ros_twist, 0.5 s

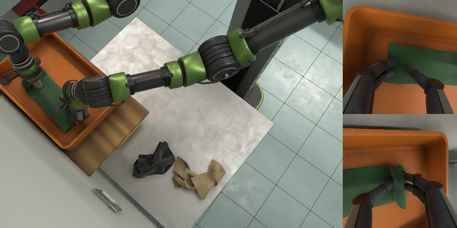R 743 -426 1193, 16 -35 -92, -6 -93 35, 18, tips 0 -20 144, 12 16 146, -12 15 146. L 734 -227 1189, 42 -12 -90, -5 -99 11, 17, tips 0 17 146, 12 -16 146, -12 -16 147. Base. Camera 729 210 2141, -21 -19 -96, -66 75 0

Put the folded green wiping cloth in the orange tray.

right_twist: {linear: {x: 0.000, y: -0.013, z: -0.003}, angular: {x: 0.27, y: -0.01, z: 0.05}}
right_gripper: {position: 0.046}
right_thumb: {thumb_x: 0.000, thumb_y: -0.004, thumb_z: 0.000}
right_index: {index_x: 0.000, index_y: 0.007, index_z: 0.001}
right_middle: {middle_x: 0.000, middle_y: 0.008, middle_z: 0.001}
left_twist: {linear: {x: 0.000, y: 0.000, z: 0.000}, angular: {x: 0.00, y: 0.00, z: 0.00}}
left_gripper: {position: 0.020}
left_thumb: {thumb_x: 0.000, thumb_y: 0.000, thumb_z: 0.000}
left_index: {index_x: 0.000, index_y: 0.000, index_z: 0.000}
left_middle: {middle_x: 0.000, middle_y: 0.000, middle_z: 0.000}
cmd_vel: {linear: {x: 0.000, y: 0.000}, angular: {z: 0.000}}
